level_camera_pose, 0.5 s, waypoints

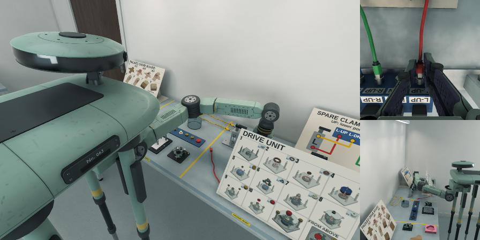R 398 627 654, -1 100 -1, -80 -1 60, 13. Base. Camera 681, 1 55 84, 100 -2 0
R600657413499600499420499560013 B500500500

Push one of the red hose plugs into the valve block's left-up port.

R600657414500600500420500560007
